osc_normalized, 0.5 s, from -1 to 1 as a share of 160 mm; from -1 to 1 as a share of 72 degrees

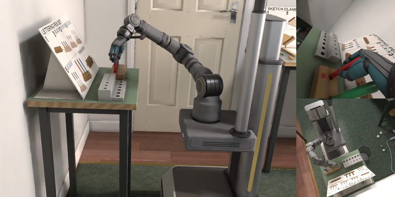R 490 -34 86, 13 20 -97, 50 83 24, 7, tips 13 29 104, 17 50 105, 3 47 105. Base. Camera 371 1404 472, -2 -93 -37, -100 1 4

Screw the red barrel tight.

[-0.004, 0.001, -0.051, -0.004, 0.003, -0.304, 1.00, 0.000, 0.000, 0.000, 0.000, 0.000, 0.000, 0.000, 0.000, 0.000, 0.000, 0.000, 0.000]
